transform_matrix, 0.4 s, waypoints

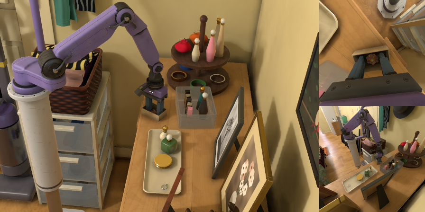R 452 137 23, 0 -1 -100, -86 50 0, 45. Camera 575 -1202 1062, -6 80 -60, 100 9 2
matrix: -0.504 -0.864 -0.002 0.452 -0.864 0.504 -0.006 0.137 0.006 -0.002 -1.000 0.023; gripper: 0.045

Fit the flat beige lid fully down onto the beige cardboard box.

matrix: -0.503 -0.864 -0.001 0.452 -0.864 0.503 -0.006 0.138 0.005 -0.002 -1.000 0.038; gripper: 0.050
